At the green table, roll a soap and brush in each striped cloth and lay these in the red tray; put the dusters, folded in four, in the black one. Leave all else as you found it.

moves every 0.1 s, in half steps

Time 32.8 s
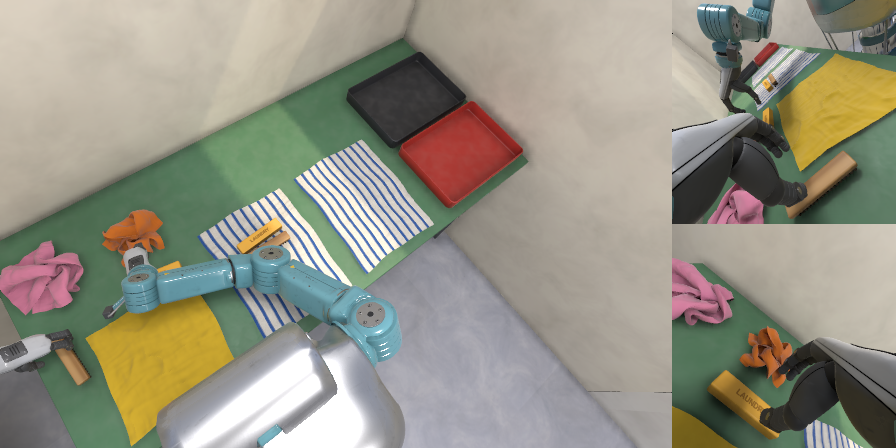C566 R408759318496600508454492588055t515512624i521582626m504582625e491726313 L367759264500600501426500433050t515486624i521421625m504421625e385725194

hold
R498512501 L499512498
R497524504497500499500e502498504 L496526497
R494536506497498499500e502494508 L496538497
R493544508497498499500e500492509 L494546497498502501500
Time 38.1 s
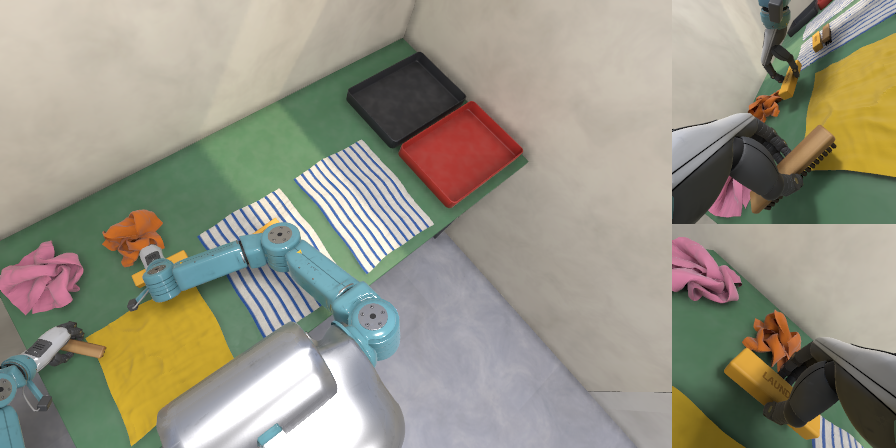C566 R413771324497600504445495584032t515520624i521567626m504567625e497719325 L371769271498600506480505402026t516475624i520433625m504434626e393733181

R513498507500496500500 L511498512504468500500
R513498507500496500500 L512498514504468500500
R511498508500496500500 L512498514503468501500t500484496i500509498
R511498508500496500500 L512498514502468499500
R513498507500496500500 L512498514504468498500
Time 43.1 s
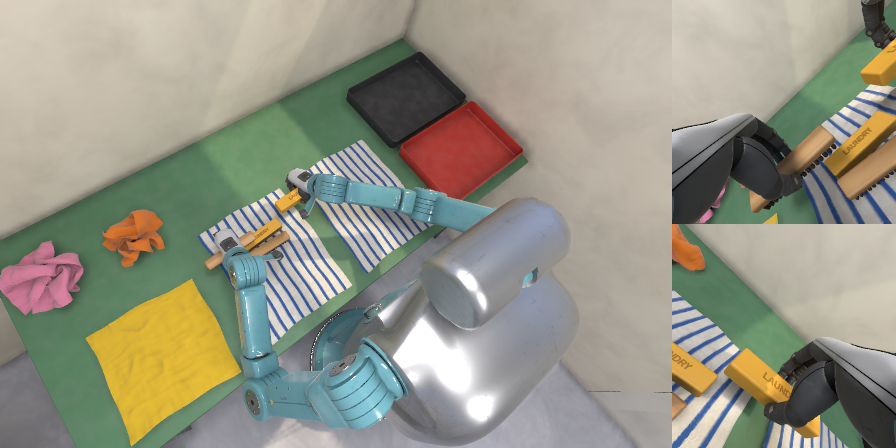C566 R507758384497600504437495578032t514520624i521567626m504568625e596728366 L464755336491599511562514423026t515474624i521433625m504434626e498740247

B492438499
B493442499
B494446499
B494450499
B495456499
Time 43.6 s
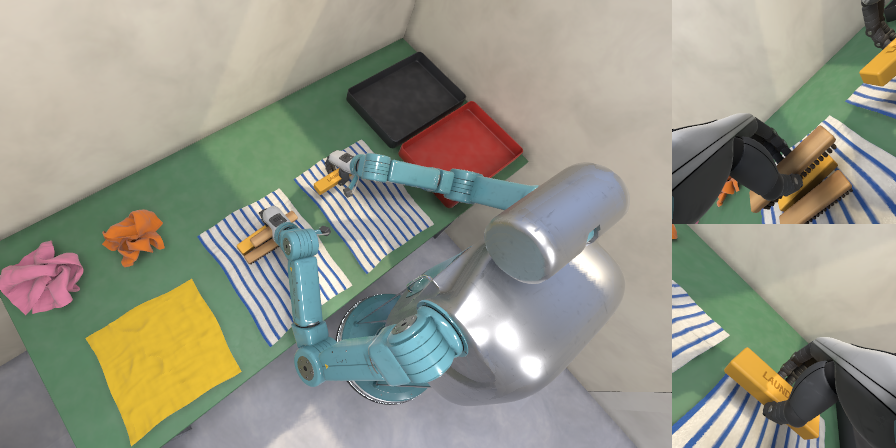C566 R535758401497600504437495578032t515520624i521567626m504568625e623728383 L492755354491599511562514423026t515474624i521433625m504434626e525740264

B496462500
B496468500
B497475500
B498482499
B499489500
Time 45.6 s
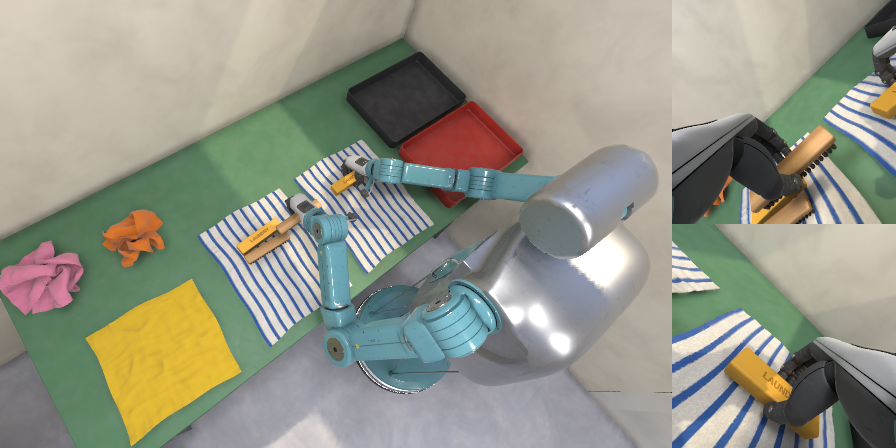C566 R548779411497600504437495577032t515520625i521567626m504568625e638732387 L507755363491599511562514423026t515474624i521433625m504434626e540740274

R500510500
hold
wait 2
R501500502t500508498i500494498m500498499 Lt500485496m501507497
Rt499500500i500499500m500499500
Rt500499500i500501500m500501500
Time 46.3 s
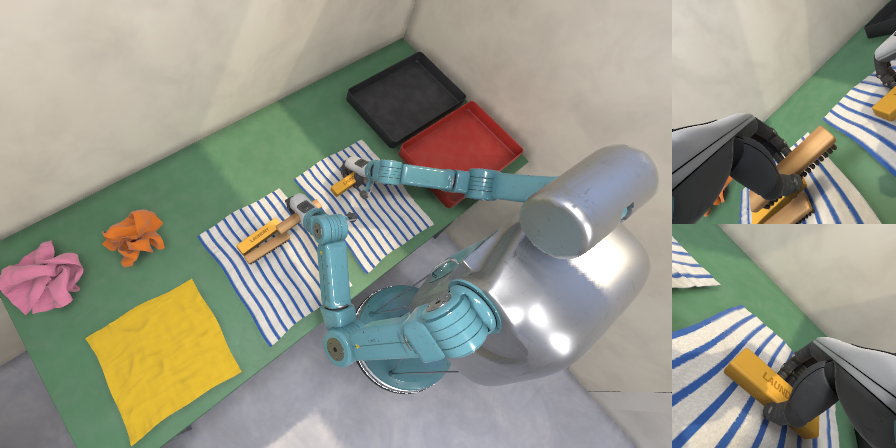C566 R548781411497600504437495577033t515519625i521567625m504568625e638733387 L506755363491599511562514423026t515475624i521434625m504434625e540740274

Rt500499500i500502500m500502500
Rt501499500i500503500m500503500
Rt500498500i500503500m500503500
Rt500493500i500510500m500509500
Rt500495500i500510500m500509500
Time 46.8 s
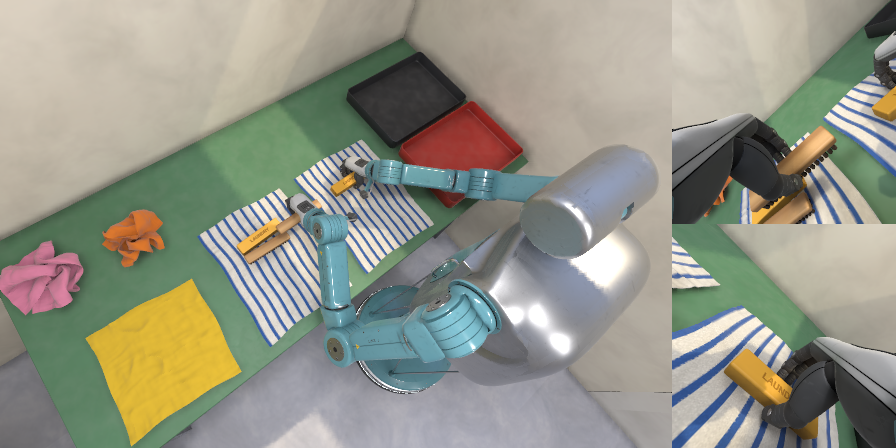C566 R548781411497600504437495577045t515514625i521574626m504575626e638733387 L507755363491599511562514423026t515475624i521434625m504434625e540740274

Rt500498500i500507500
hold
hold
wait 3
R500482500
R500464500
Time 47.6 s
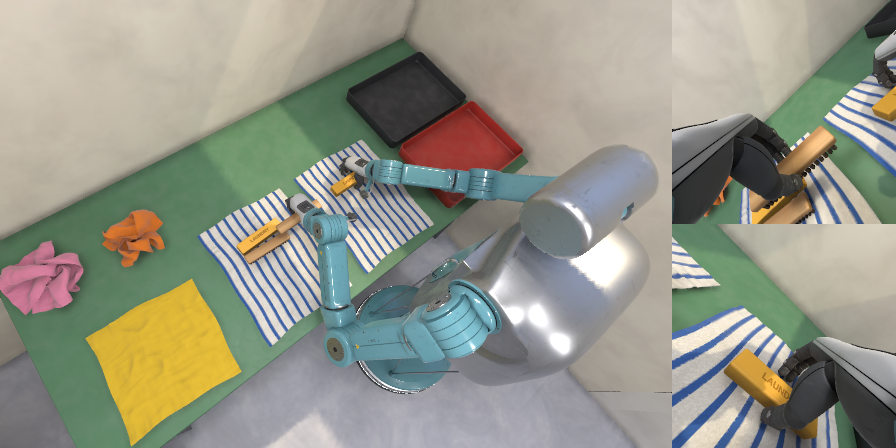C566 R548780411497600504437495577050t515514625i521579626m504579626e639732387 L507755363491599511562514423026t515475624i521434625m504434625e540740274

R502450504e501488518 L503500501
R507444510 L507502505
R518452529 L521504518501500502500
R529470550497500499500 L536506528
R539482568 L548510538504500503500
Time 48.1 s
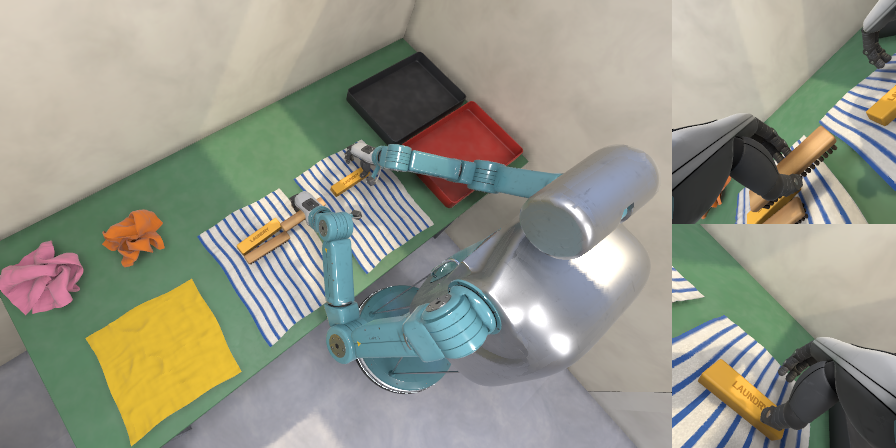C566 R551768417497600504437495577050t515514625i521579626m504580626e641730393 L511756366491599511562515423026t515475624i521434625m504434625e542742276

R545490576496500497500 L552512542
R549492578 L556514545504500503500
R547492579499500498500 L556512545504500503500
R547492579498500496500 L556512545504498503500
R546492577e532478535 L556512545504498503500
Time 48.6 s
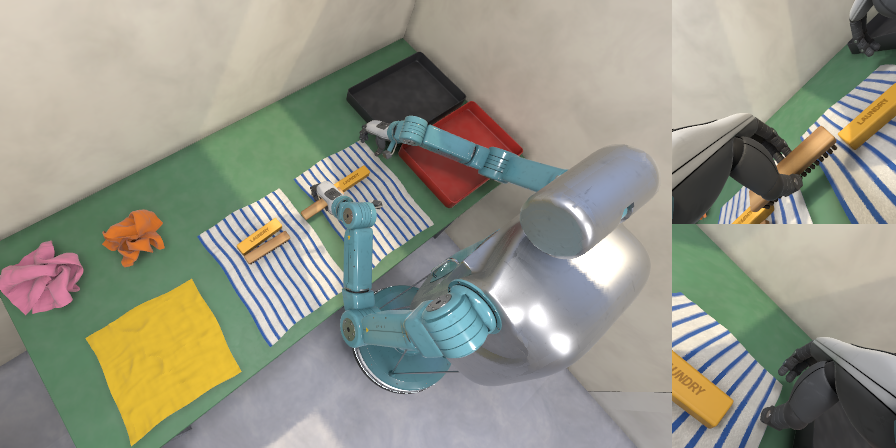C566 R564765438499600501437498577050t515514625i521579626m504580626e651727402 L525760378488598515562519424026t515475624i521434625m504434625e551745285

R545494571497500499500 L559516546504500503500e513500529
R540496562 L561518546504502503500e492492527
R533496548 L562522548505502504500e483488532
R527498538 L567526553505500504500e483484541
R527500533 L570528553506500503500e499486544
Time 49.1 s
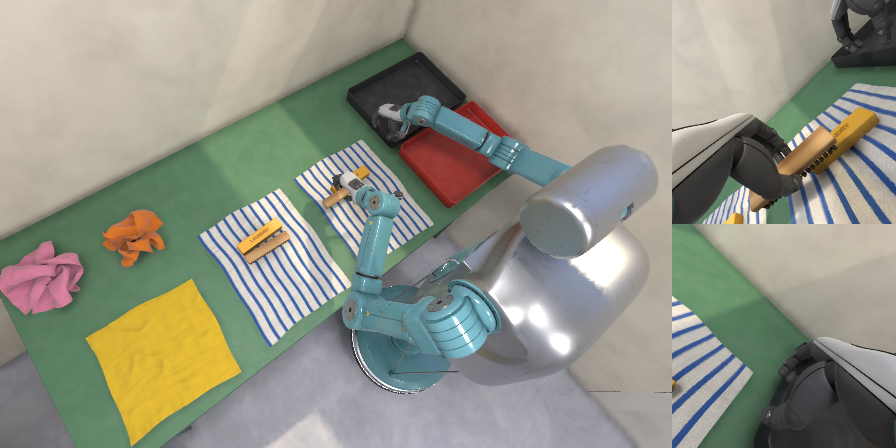C566 R574764453500600500436500577050t515514625i521579626m504580626e658723408 L542765392485597518561524424026t515475624i521434625m504434625e551743295

R525500530 L567526553505502502500e524496544
R522500524 L558522544504502503500e536502537
R517500518 L545516533504502503500e531500529
R508500511 L526508518
Lt501485496
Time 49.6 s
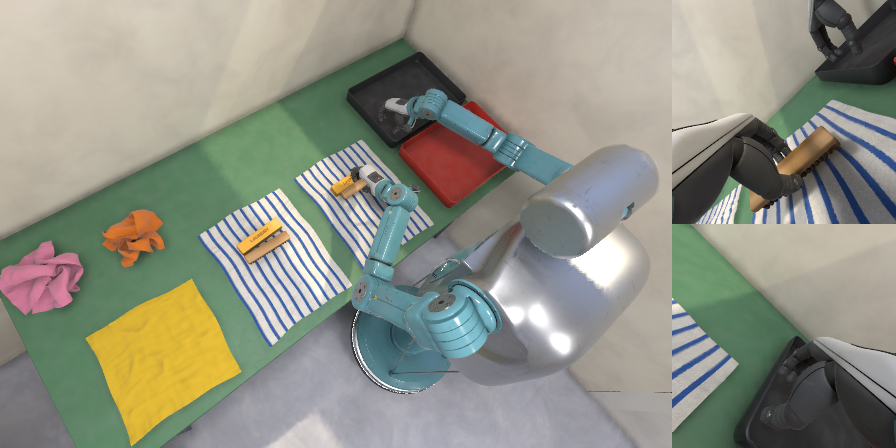C566 R579764459499600500436500577050t515514625i521579626m504580626e661722410 L555770402483596522560528425026t515475624i521434625m504434625e557743303

hold
hold
L500500500
L500502500
L498508501
L499516503
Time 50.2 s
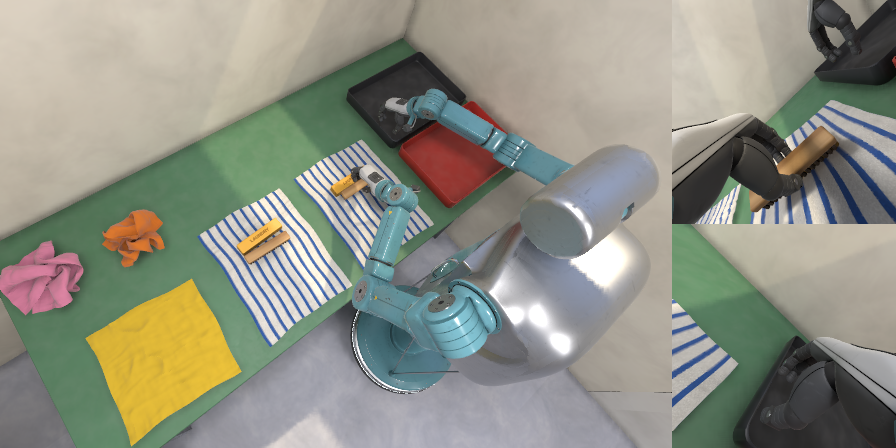C566 R579764459500600500437500577050t515514625i521579626m504580626e661722410 L555771402483596522560528425026t515475624i521434625m504434625e557743303

L498524505
L498530505
L499528503
L499520503
L501510502
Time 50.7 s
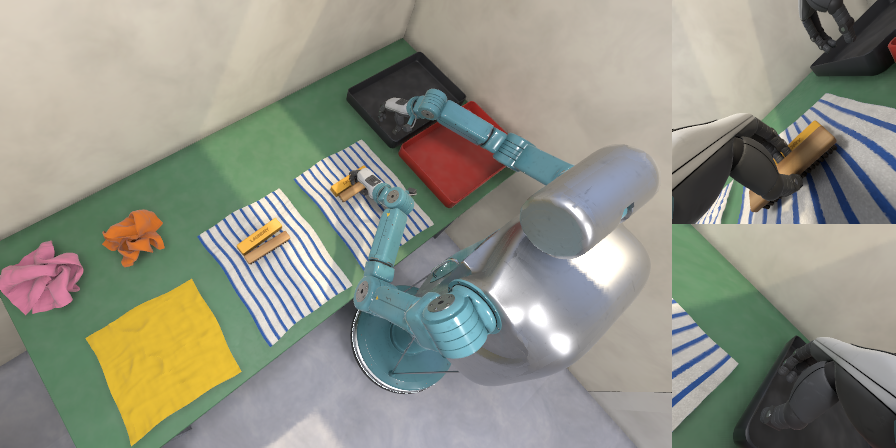C566 R579764459500600500437500577050t515514625i521579626m504580626e661722410 L555778403483596522560528425026t515475624i521434625m504434625e559743303

hold
hold
hold
Lt501492499i500505499m500503499
Lt500499500i500500501m500501500
Lt500501500i500499500m500499500
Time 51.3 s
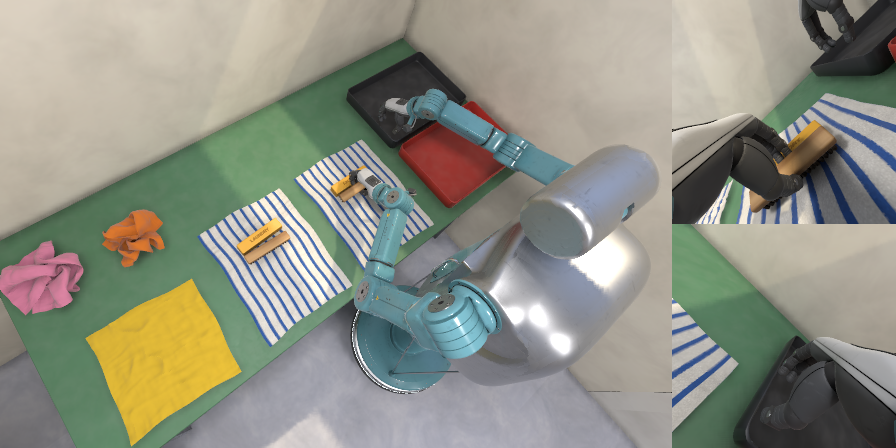C566 R579764459500600500437500577050t515514625i521579626m504580626e661722410 L555778403483596522560528425027t515476625i521434625m504434625e559743303

Lt500501500i500498500m500498500
Lt500501500i500497500m500497500
Lt500502500i500496500m500496500
Lt500505500i500493500m500492500
L498502501t500504500i500492500m500491500
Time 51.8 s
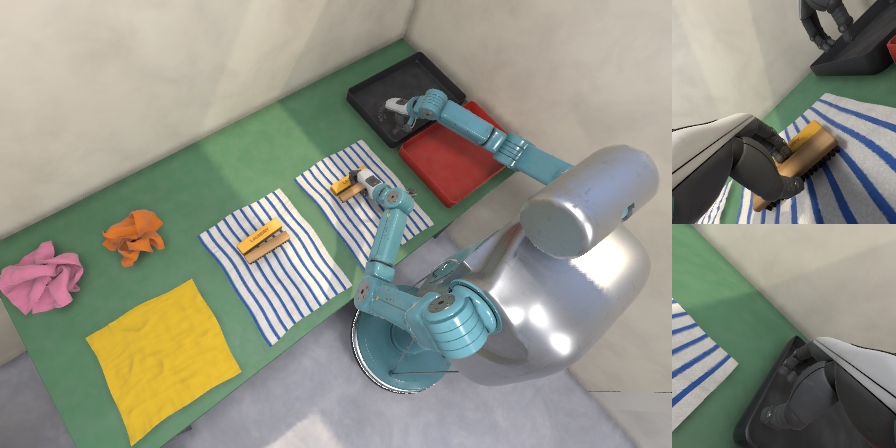C566 R579764459500600500437500577050t515514625i521579626m504580626e661722410 L555778403483596522560528425034t515479625i521429625m504430625e559743303

Lt500502500i501493500m500492500
Li501498500m500494500
Li500501500m500498501
Li500502500m500502500
Lm500503500
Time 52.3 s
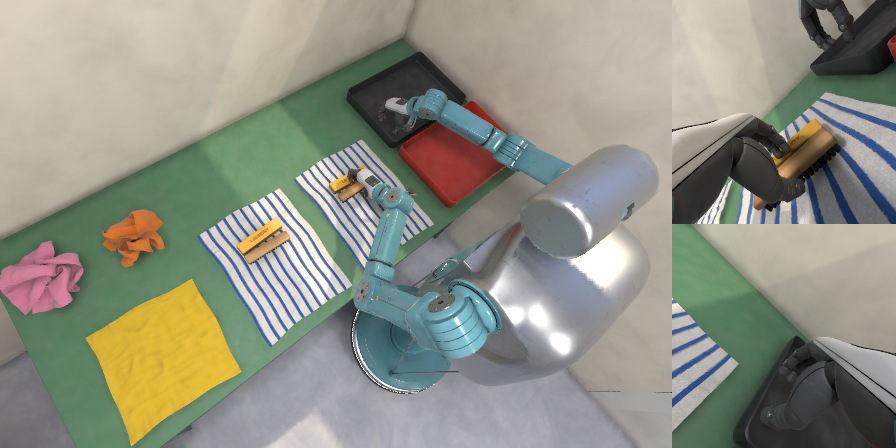C566 R579764459500600500437500577050t515514625i521579626m504580626e661722410 L555778403483596522560528425042t515481625i521425625m504423625e559743303

Li500501500m500503500
hold
Rt500507500i500495500m500495500 L500494500t500499500m500499500
L501482497t501494499i500503500m500501500
R497500499t500507500i500494500m500495500 L496468497t500498500i500502500m500502500
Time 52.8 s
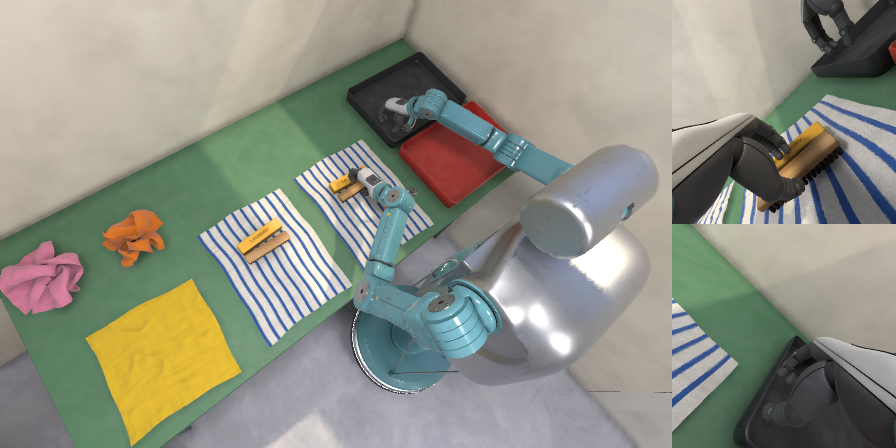C566 R579764459500600500437500577043t515518625i521576626m504576626e661722410 L555776403483596522559528425039t515480624i521426625m504425625e558743303

R494500497t500503499i500497499m500499499 L487462498497500499500t500495499i500503500
R485502490t501508498i500494499m500497499 L467466502495498496500t500501500i500501500
R475504484t500501500i500499500m500498500 L445478507493498495500i500499500m500501500
R465506478t500499500 L426488510490500494500i500499500e457476517
R459506474 L418494512488500491500e453472518
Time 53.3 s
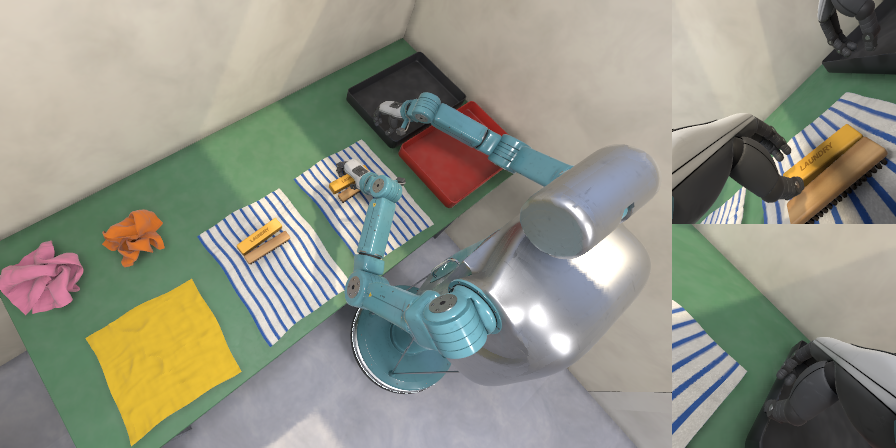C566 R573765455500600500437500577034t515522624i521572626m504573625e657722408 L542769404487598516561520423036t515478624i521428625m504428625e552740306

R456506474 L414494513490498490500e457470521
R459506474 L414494513488498491500
R460510476 L416498513489500492500
R463516477 L423506514491500491500
R466528480 L435520515491500491500
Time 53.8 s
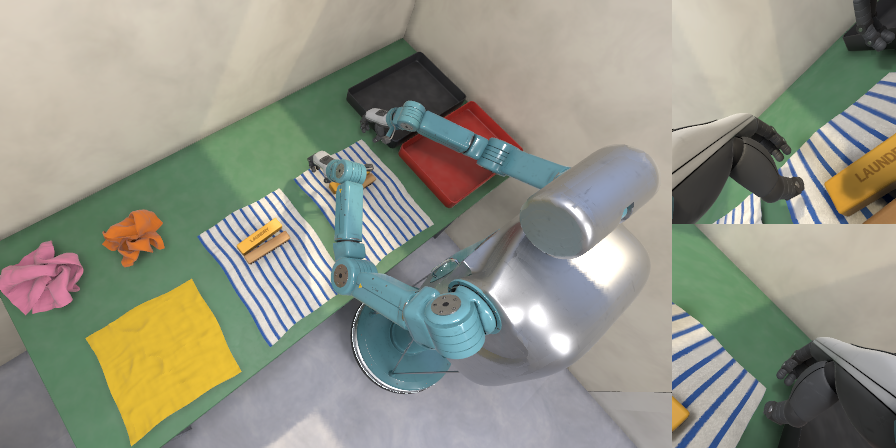C566 R562768449500600500437500577036t515521624i521572626m504572625e647722405 L520770407496600505563507423036t515478624i521428625m504428625e542731312

R470542482 L450534518492500493500
R475546486 L463540515493498495500
R479540491 L473534512495498496500
R487526493 L482522509497500499500
R494512497500500500500 L493510504
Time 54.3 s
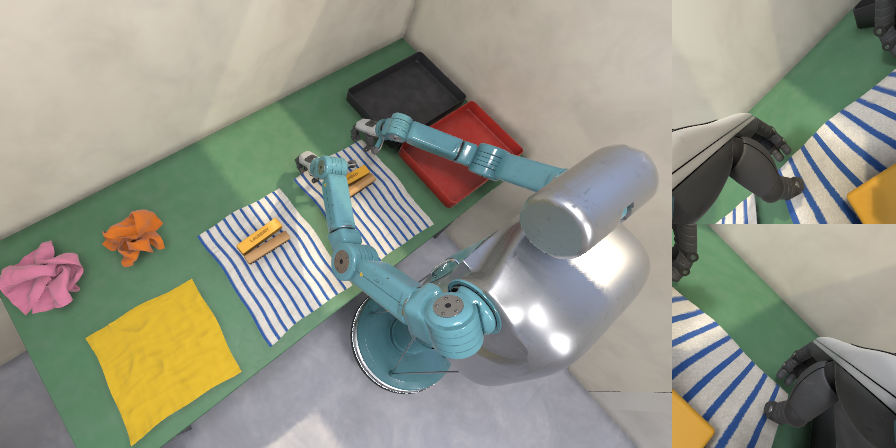C566 R557778446500600500437500577036t515521624i521572626m504572625e640723400 L513778411500600500563500423036t515478624i521428625m504428625e542725320

L500502500500500500500
R500498500
hold
hold
R500504500 L500504500
R500508500 L498510501
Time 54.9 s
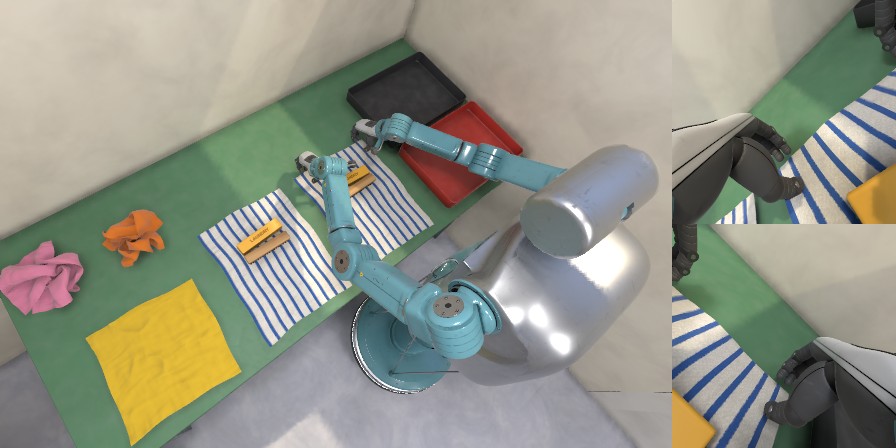C566 R557778446500600500437500577036t515521624i521572626m504572625e640723400 L513778411500600500563500423036t515478624i521428625m504428625e542725320

R500512500 L499514503
R500516500 L499514503
R501516497 L500514500
R501516497 L500516500
R500514500 L500514500
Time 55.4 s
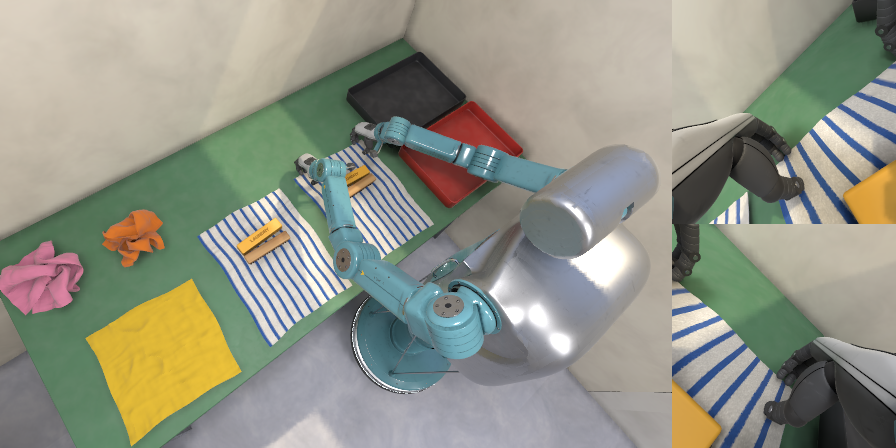C566 R557782445500600500437500577036t515521624i521572626m504572625e639723399 L512782411500600500563500423036t515478624i521428625m504428625e543725321

R500510500 L501510502
hold
R502502499 L500502500
hold
hold
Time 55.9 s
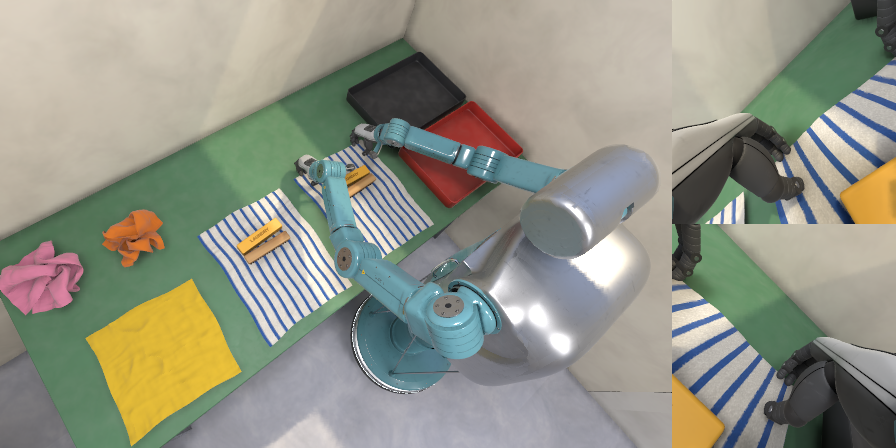C566 R557783445500600500437500577036t515521624i521572626m504572625e639724398 L512783411500600500563500423036t515478624i521428625m504428625e543725321

hold
hold
hold
L499500498
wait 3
R498502501
L500502500
R500502500 L500504500
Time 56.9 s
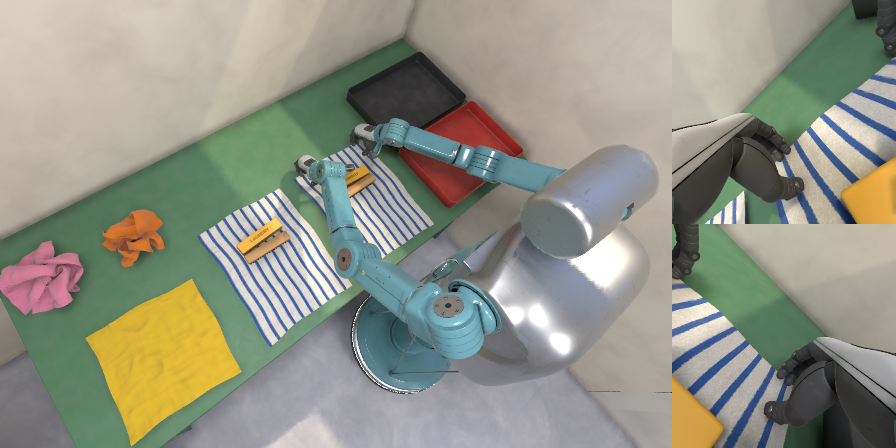C566 R557783446500600500437500577036t515521624i521572626m504572625e639723398 L512783411500600500563500423036t515478624i521428625m504428625e543725321

L500504500
R500502500
hold
L500504500
hold
Ri500501500
hold
R502502499t500504500i500495500m500495500 Lt500496500i500504500m500504500
R503502496 L503504496
R503502496i500494500m500495500 L504504495t500496500i500504500m500505500
R503504496t500503500i500494500m500495500 L503504494t500496500i500504500m500505500
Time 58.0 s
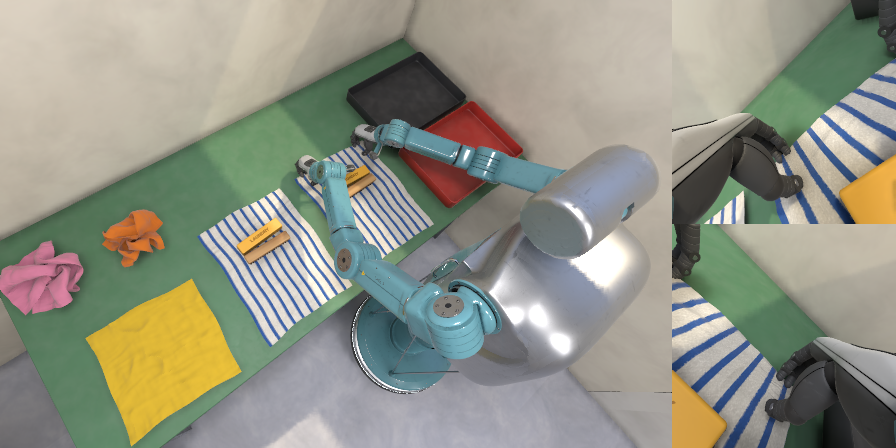C566 R557783445500600500437500577028t515525624i521568626m504568625e640724398 L513783411500600500563500423029t515475624i521431625m504432625e543725321

R505504497t500503500i500494500m500495500 L503504494t500496500i500504500
R505504497t500503500i500494500m500495500 L503504494i500504500m500505500
R504504495t500503500i500494500m500495500 L504504495t500497500i500504500m500505500
R504504495t500504500i500494500m500495500 L504504495t500497500i500504500
R504504495i500494500m500495500 L503504494t500497500i500504500m500505500
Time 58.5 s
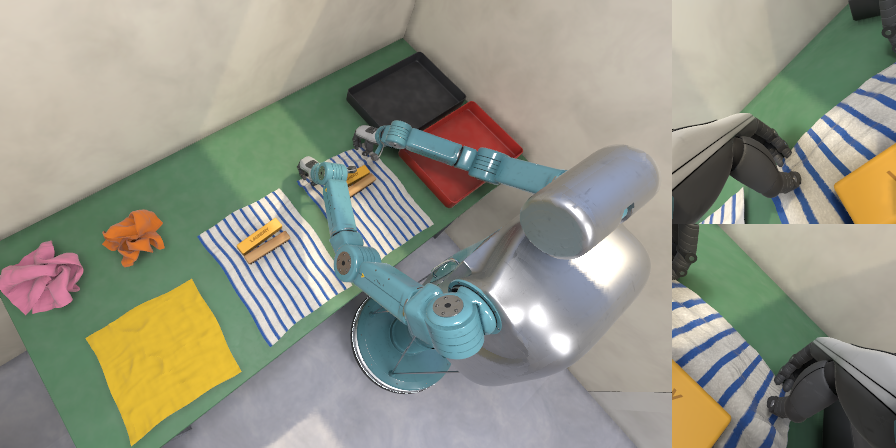C566 R558783444499600500437499577016t515529624i521560626m504561625e641725398 L514783409500600500563500423018t515470624i521437625m504439625e543727319

R504504495t500504501i500493500m500495500 Lt500497500i500504500m500505500
R504504495t500504501i500493500m500495500 L502506495t500497500i500504500
Rt500505500i500493499m500495500 Lt500496500i500504500m500505500
Rt500507500i500492498m500494500 Li500505500m500505500
Rt500507499m500494499 Lt500496500i500505500
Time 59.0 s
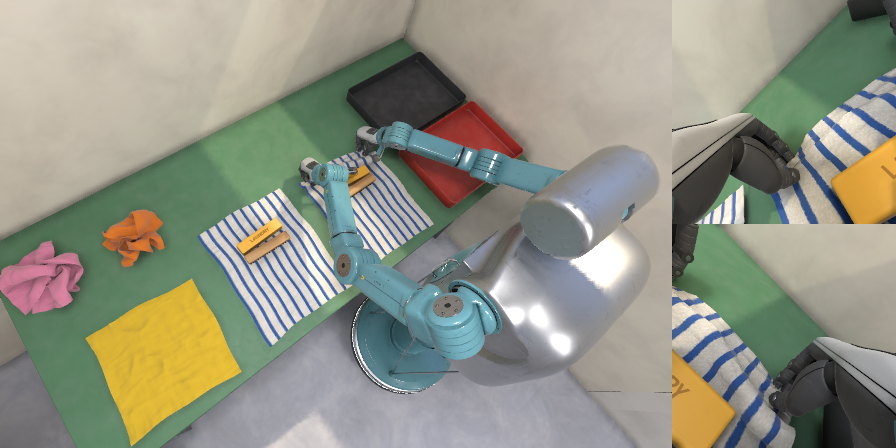C566 R559783443500600500437500577002t515534625i521550625m504553626e642726398 L514783409500600501563500423007t516466624i521443625m504446625e543727318

Rt500506500m500494500 Lt500496500i500505500m500505500
Rt500507499m500495500 Lt500496500i500505500m500505500
Rt500512496i499493497m501497498 Lt500495500i500505500m500505500
Rt502522492i498486494m501494497 Lt500494500i500506499m500504500
Rt503530487i497481491m501492495 Lt500493500i500506499
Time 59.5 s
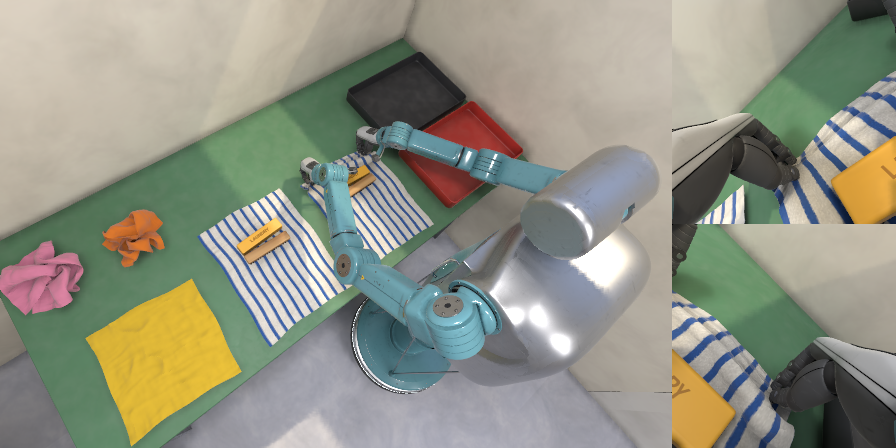C566 R559783443500600500437500577000t515538625i522549625m504547625e642726398 L514783409500600501563500423000t515464625i521448626m504451626e543727318

Lt500491498i500506498m500503499
Lt501480493i499513495m500507497
Lt503471487i497519491m501510494
Lt503469486i497520490m501510494
Li496519491
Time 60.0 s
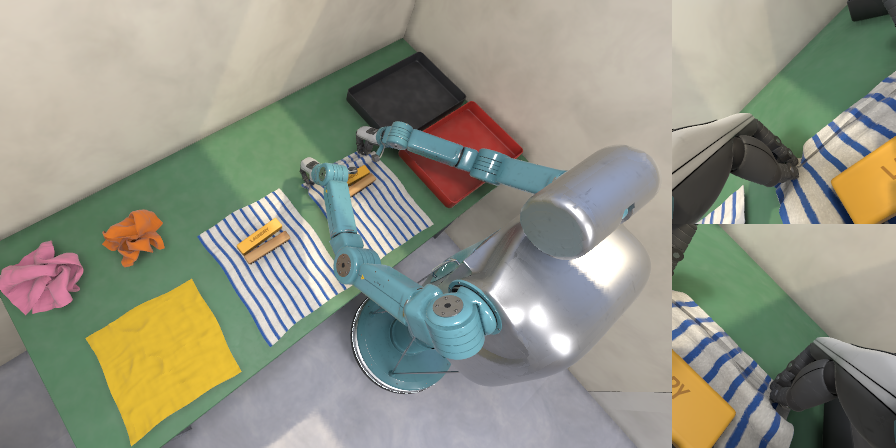C566 R559783443499600500437500577000t515539625i522548625m504546624e642726398 L514783409500600500563500423000t515462625i523451625m504453625e543727318

hold
hold
R501500502 L498502496
R503494501 L498494496
R503486501 L500488496
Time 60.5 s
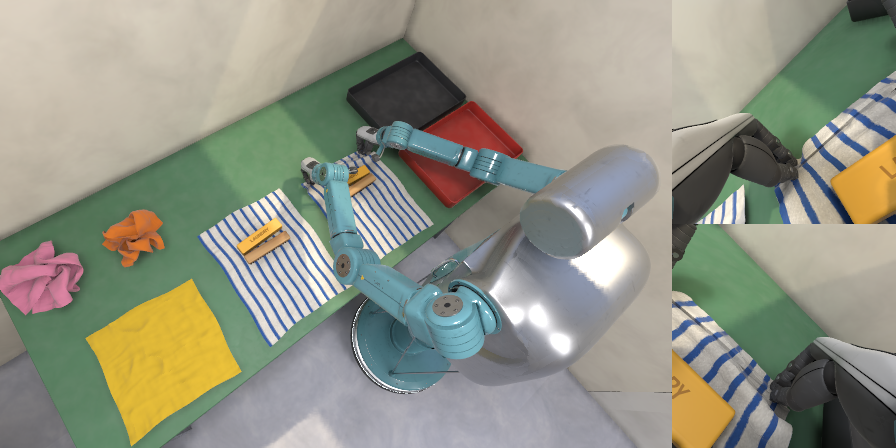C566 R559783443500600500437500577000t515539625i522548625m504546624e642726398 L515783409500600500563500423000t514463625i521451625m506453625e543728318

R504478498 L502480495
R504474498 L502476495
R504476498 L501476497
R502482499 L501482497
R500486500 L501486497
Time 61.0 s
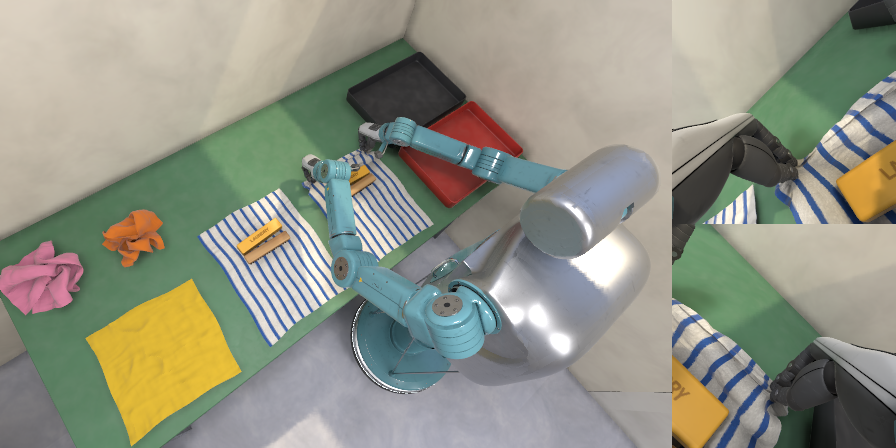C566 R560777442500600500437500577000t515539625i522548625m504546624e644726399 L515777408500600500563500423000t514463625i521451625m506453625e542728316

R500492500
L500498500
hold
hold
hold
R504494495504500503500 L502494495504500503500
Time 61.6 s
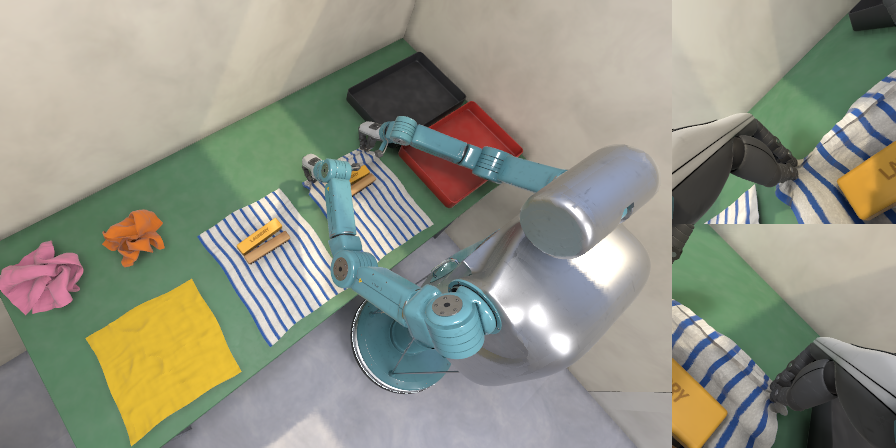C566 R559776442500600500437500577000t515539625i522548625m504546624e644726400 L515776407500600500563500423000t514463625i521451625m506453625e541728316

R509488491507500505500e527510504 L506488490507500505500
R514482483511500508500 L512482484510500510500
R516480480513500511500 L515478481513500511500e493522458
R518480479514500513500 L516478480513502511500
R518482479516500512500 L517480477514500513500
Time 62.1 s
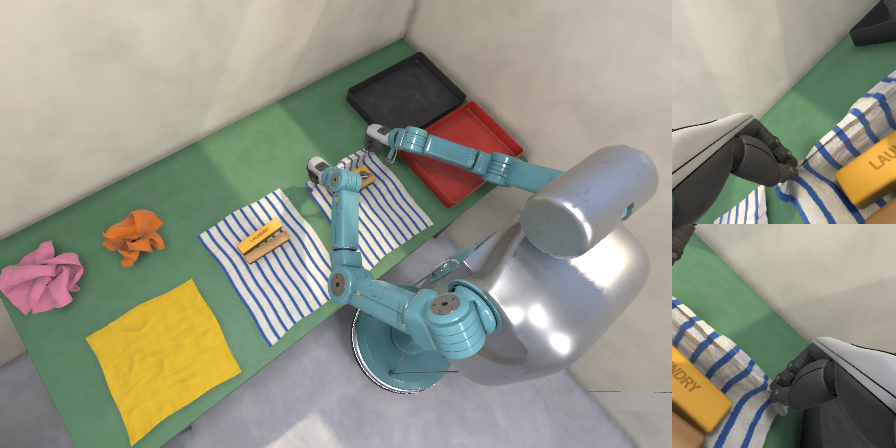C566 R563771438490599512437485577000t515539625i522548625m504546624e654731399 L518771403491599511562515423000t514463625i521451625m506453625e541733307

R520488478515500510500 L519488476516500512500
R521492475515500510500 L521494475516500512500
R522496472516500512500 L522496472513500511500
R523498472514500513500 L522498472513500511500
R524502473514500513500 L522502472516500512500
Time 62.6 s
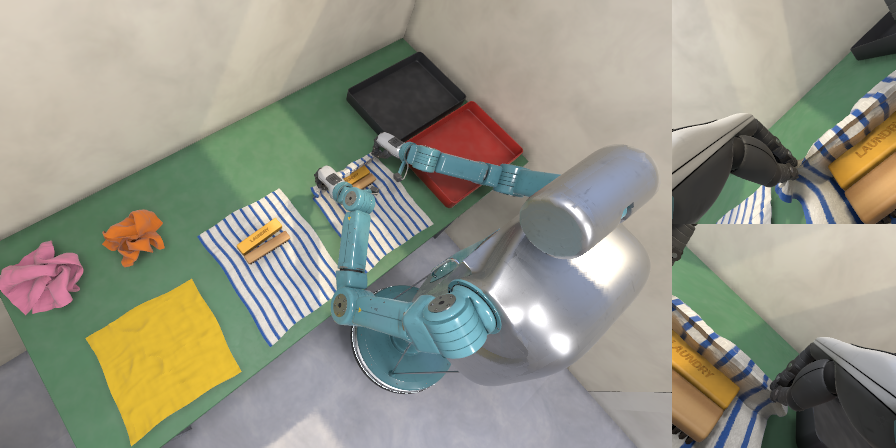C566 R568769431479595525440468573000t515540625i522548625m504546624e665737395 L524769397480595525560532427000t514462625i521451625m506453625e543740295

R522504474516500512500 L522506472517500514500
R522510474516500512500e538518477 L522508472517500514500
R520512473516500512500e537516476 L522510472516500512500
R518512479515500510500 L517510477513500511500
R514508483511500508500 L514508483509500509500
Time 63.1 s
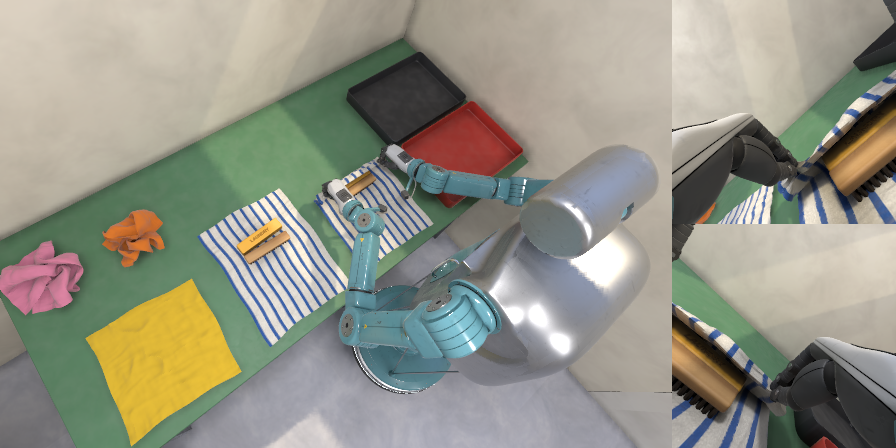C566 R573771425470588537444452568000t515540625i522548625m504546624e675742388 L529771391469588537555548432000t514459624i521452625m505456624e549745283

R509506491505500504500 L509506491505500504500
hold
hold
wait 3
R503504496503500501500 L501504497501500502500
R506510494504500503500 L503510494504500503500
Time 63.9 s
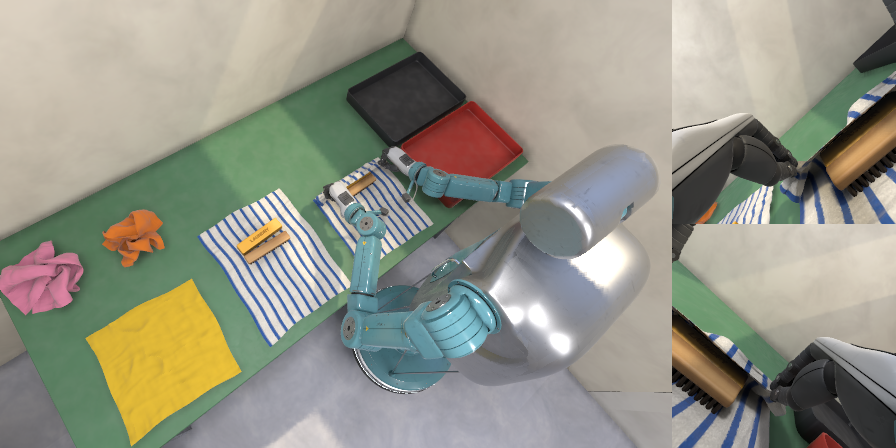C566 R574771425468587539445450567000t515540625i522548625m504546624e677743386 L529771390468587539555550433000t514459624i521452625m505456624e551746281

R509516491505500504500 L508516489506500503500
R509518491507500505500 L508518489507500505500
R510520490508500507500 L508520489507500508500e509504484
R510520490507500505500 L508520489506500506500
R509516491506500503500 L508516489505500504500
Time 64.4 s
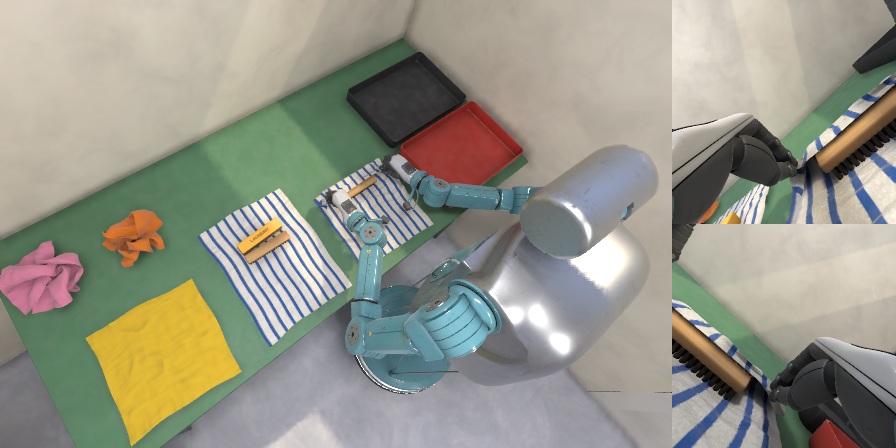C566 R576776422464582544448443564000t515540625i522548625m504546624e680745381 L531776387464582544552557436000t514459624i521452625m505456624e554747277

R507512492504500503500 L507514492504500503500
R504508495
R502504499501500502500
hold
hold
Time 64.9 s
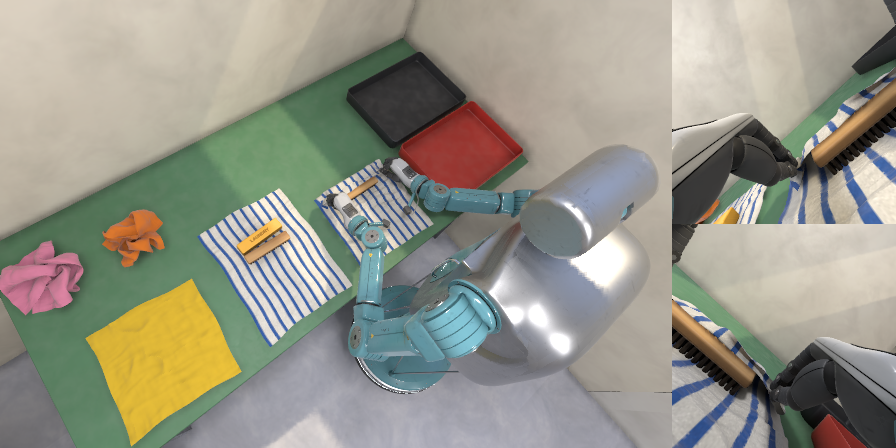C566 R577778421462581545449441563000t515540625i522548625m504546624e681745379 L532778387463581545551558437000t514459624i521452625m505456624e555748276

hold
Rt503526488 Lt504474488m500506496
Rt502517492i498491495m500500498 Lt503484493i499508496m499499499
Rt501499498i499508500m500513501 Lt502502498i500490501m499485502
Rt500486500i500519501m500520502 Lt501517501i501481501m499477502
Rt501482501i499521501m500517501 Lt501519501i501481500m500483501
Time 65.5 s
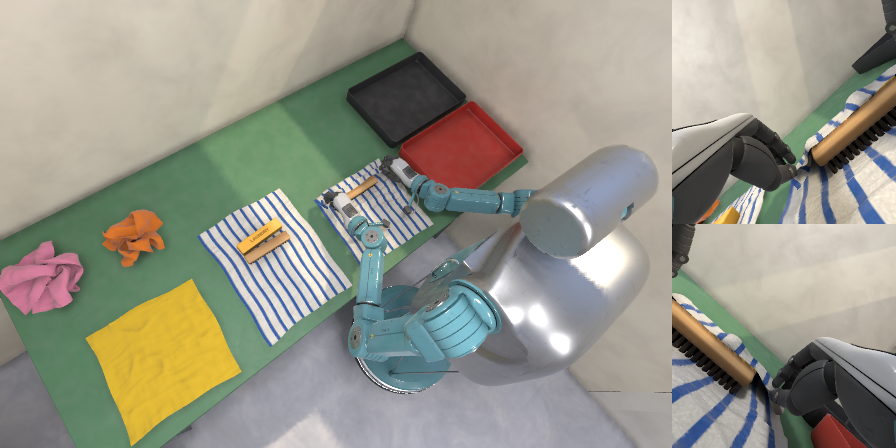C566 R577778421463581546449441563010t515535624i522559626m504560626e681745380 L532778386463581545551558437009t515465624i522441626m503440625e555748276

Rt500483501i499517500m500514500 Li500486500m500486500
Rt500493500i499506499 L502500499m501494500
Rm500504500
Ri500499500m500501500
hold
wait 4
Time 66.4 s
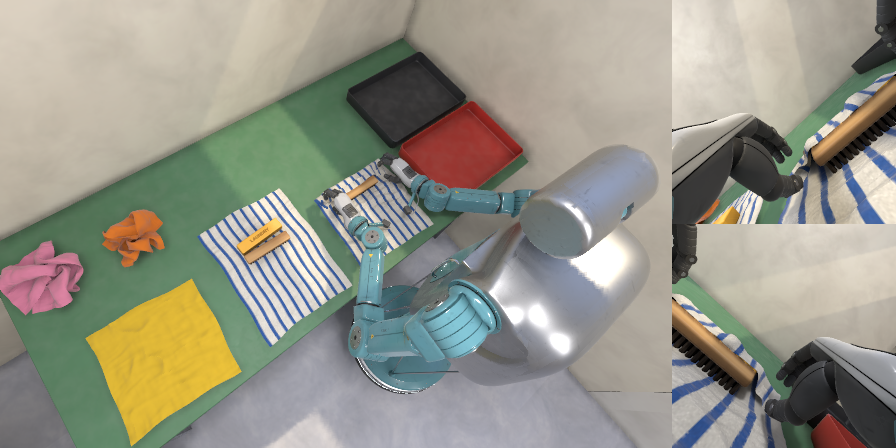C566 R577778421463581546449441563031t515524624i521569625m504570625e681745380 L532778386463581545551558437030t515476624i521431625m504431625e555748276

R507498492499500498500t500497500i500503500m500503500 L508498489t500503500i500497500m500496500
R515496481496500497500 L517496477499500498500
R521492471495500496500m500502500 L525492466495500496500m500497500
R525486466492500493500e522496499 L528486460492500493500
R527480462488500491500e521494505 L530480459488500491500
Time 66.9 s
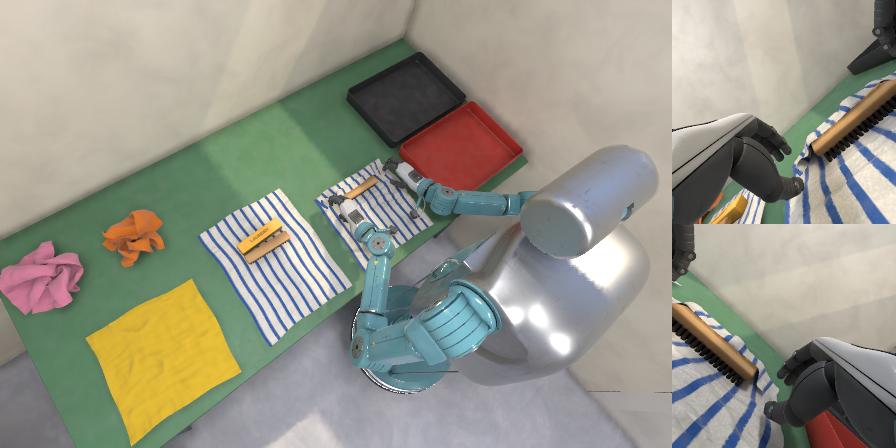C566 R582775414466584541447446565036t515521624i521572625m504572625e685745379 L538775378466584542554553435036t515479624i521428625m504428625e556748270

R530474463484500488500 L530474463484500488500
R530472463483500484500 L528472464482500487500
R528470464483500484500 L528472464481500485500
R522474470484500488500 L525474471483500486500
R517480477488500491500 L520480478488500491500
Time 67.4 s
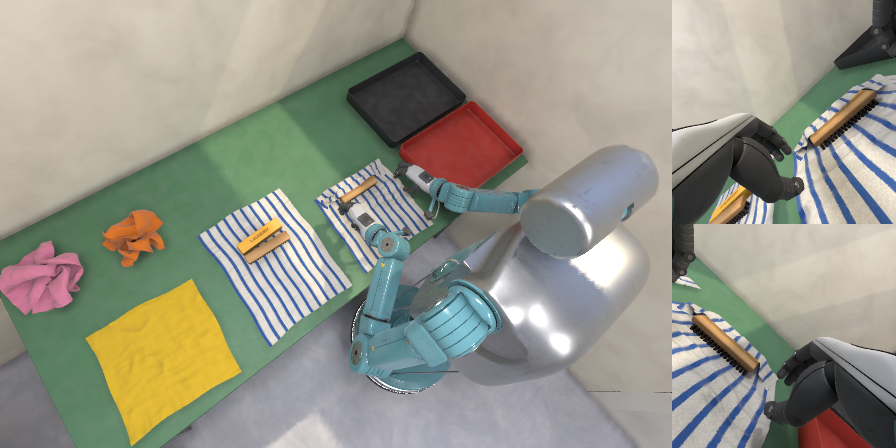C566 R589769405476593528441463572036t515521624i521572625m504572625e688744380 L546769369477593528559536428036t515479624i521428625m504428625e556747267

R511490487 L511490487493500495500
hold
R500500500499500498500 L500498500500500500500
hold
hold
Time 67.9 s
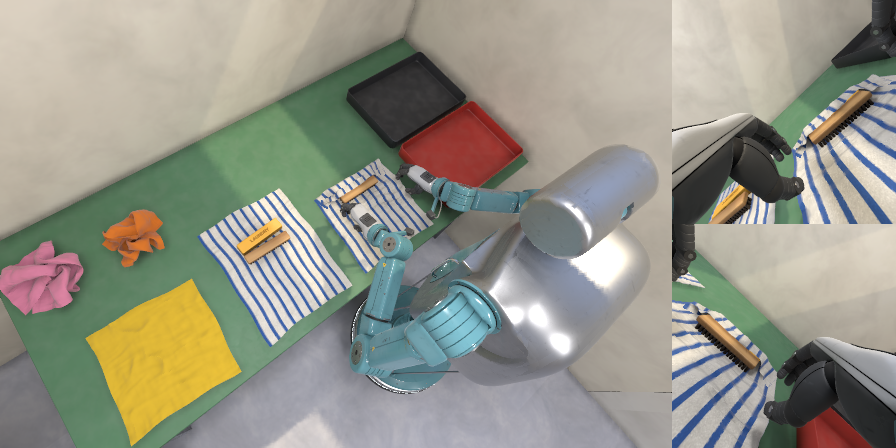C566 R590768403478594526440466573036t515521624i521572625m504572625e688744380 L547768368478594526559534427036t515479624i521428625m504428625e556747267

hold
hold
hold
R498500501
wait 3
R507502487496500497500t500505500i500495500m500495500 L506502490496500497500t500495500i500505500m500505500e494498497
R515504474492500493500 L514506476492500493500
R525508462487500489500 L521508464487500489500t500495500i500505500m500505500
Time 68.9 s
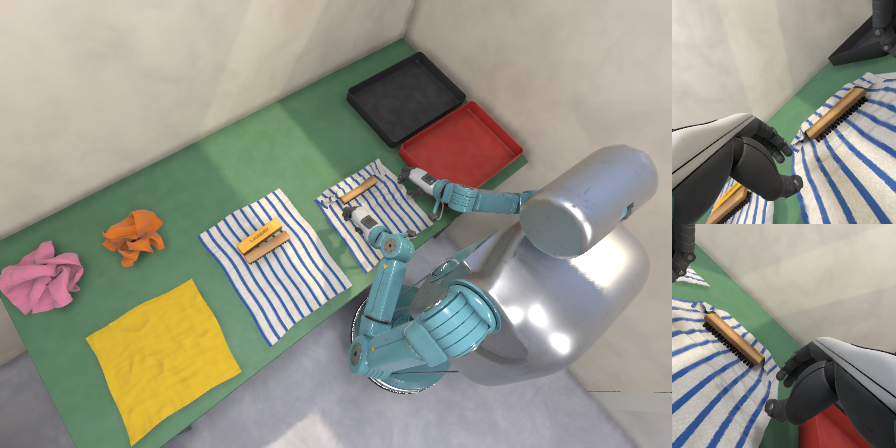C566 R593768400482596523439471574028t515525624i521568625m504568625e688744379 L549769364482596522560529426028t515475624i521432625m504432625e555747266

R530508454484500488500t500500501i500499500m501500500e508502489 L527508454484500488500m500501500
R532508451483500486500t500506499i500496499m500498499e508502489 L528508451483500486500t501490498i499507498m500503499
R534510450483500486500t500501500i500499500m500499500e506504486 L529510453483500486500t500499500i500502500m500501500
R532514451483500486500t500506499i500496500m500498500e508506482 L529514453483500486500t500493498i500505499m500504499
R531516452484500488500t501512497i500492498m500496499e509504479 L531516452484500488500t499504501i500497501m500500501
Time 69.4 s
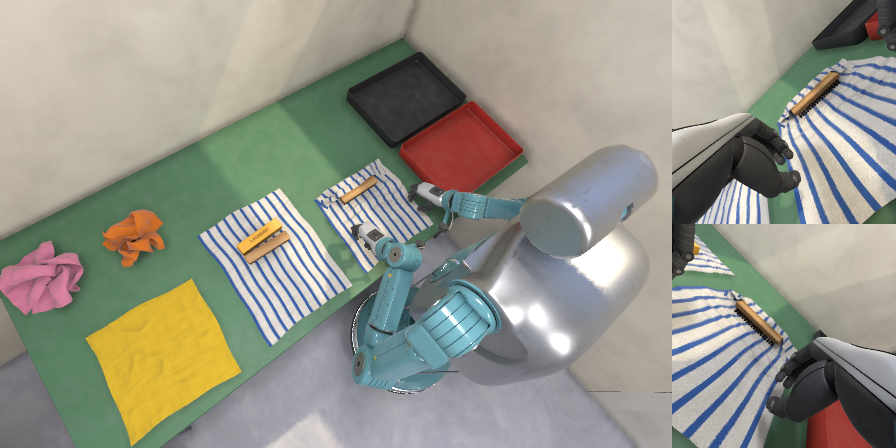C566 R602772386493599508437490577021t515529624i521565625m504566625e691745375 L557772351494599508563510423017t515469623i521438625m504435625e557747260

R532522453487500489500t500502500i500499500m500499500e515502478 L531522456485500490500m500499500
R532526458491500491500t500496501i500503501m500501501e521500480 L531528461489500492500
R528526467492502493500m500502501e521500484 L528526467492500493500i500498500
R521522475 L522520472494500494500
R511512487496500497500i500501500 L510510485
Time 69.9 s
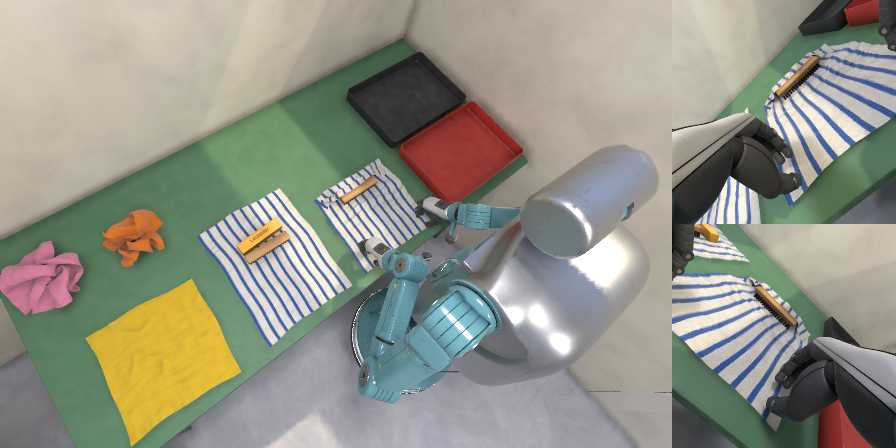C566 R609778376499600500437499578023t515528624i521566626m504566625e695745370 L564778341500600500563500422024t515473624i521434625m504433625e560745253

R504504495 L503504496
hold
hold
R500504500 L502504499
R502510499 L502508499
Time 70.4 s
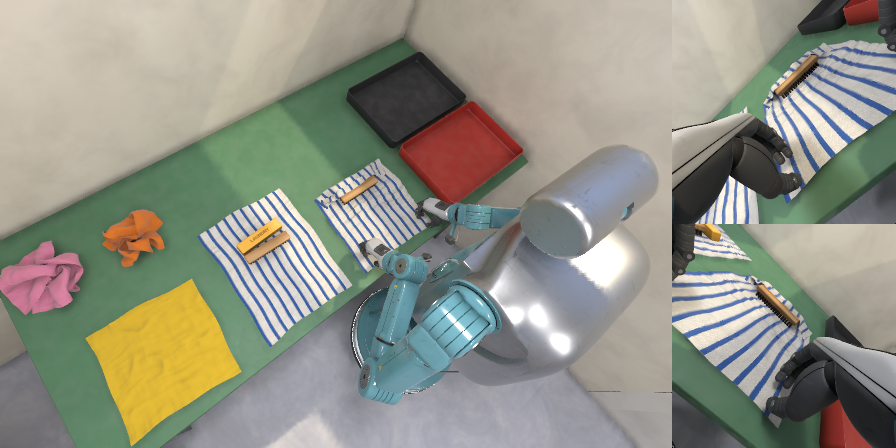C566 R609778376500600500437500578024t515527624i521566626m504566625e696745370 L565778341500600500563500422024t515473624i521434625m504433625e561745252

R503514496 L501514497
R503516496 L501518497
R503518496 L503518496
R504518498 L503518496
R503514496 L504514498
